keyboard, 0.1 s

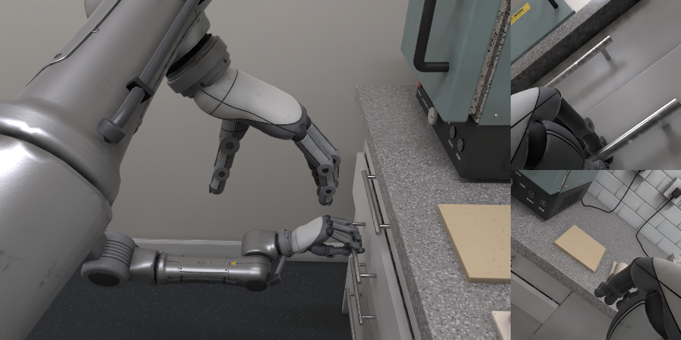R 6 298 394, 0 100 0, 100 0 -6, 104, tips 9 -10 133, 25 112 135, 7 113 135, -11 113 131. L 208 721 691, 93 36 -6, -36 93 2, 0, tips 18 -45 132, 26 -55 135, 6 -54 133, -11 -58 130. Camera 754, -2 58 81, 100 3 0

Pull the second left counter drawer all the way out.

L> a19 w2 l1 index 0 1 -1
